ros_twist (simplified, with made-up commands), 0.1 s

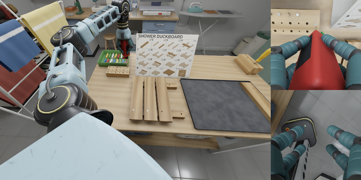R 388 -318 151, 0 0 -100, -20 -98 0, 35, tips 18 -26 131, 19 26 131, -19 26 131, -19 -26 131. L 478 535 209, 1 -3 -100, 68 -73 2, 15, tips 22 15 129, 19 -16 130, -19 -15 129, -19 18 130. Base. Head 46 52. Camera 106 56 554, 43 45 -78, 72 -69 0

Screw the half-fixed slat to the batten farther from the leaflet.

right_twist: {linear: {x: 0.000, y: 0.000, z: 0.000}, angular: {x: 0.00, y: 0.00, z: 0.00}}
right_gripper: {position: 0.035}
right_thumb: {thumb_x: 0.000, thumb_y: 0.000, thumb_z: 0.000}
right_index: {index_x: 0.000, index_y: 0.000, index_z: 0.000}
right_middle: {middle_x: 0.000, middle_y: 0.000, middle_z: 0.000}
right_ring: {ring_x: 0.000, ring_y: 0.000, ring_z: 0.000}
left_twist: {linear: {x: 0.004, y: 0.002, z: -0.025}, angular: {x: 0.00, y: 0.00, z: 0.00}}
left_gripper: {position: 0.001}
left_thumb: {thumb_x: 0.000, thumb_y: 0.000, thumb_z: 0.000}
left_index: {index_x: 0.000, index_y: 0.000, index_z: 0.000}
left_middle: {middle_x: 0.000, middle_y: 0.000, middle_z: 0.000}
left_ring: {ring_x: 0.000, ring_y: 0.000, ring_z: 0.000}
cmd_vel: {linear: {x: 0.000, y: 0.000}, angular: {z: 0.00}}
head: {pan: 0.00, tilt: 0.00}
